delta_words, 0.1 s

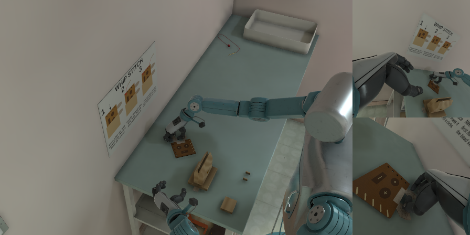R -14 1343 1129, 0 100 0, -95 0 -30, 10, tips 18 29 107, 18 63 108, 7 44 67. L -16 1106 714, 31 43 85, 94 -1 -34, 58, tips 15 -10 124, 21 -83 125, 4 -83 125. Base. Camera 1339, 0 72 69, 100 0 0

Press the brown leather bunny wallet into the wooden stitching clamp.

R down 1 close 10t500503498i500496498m500500498 L right 0 open 1t500501500i500500500m500501500 B500500500
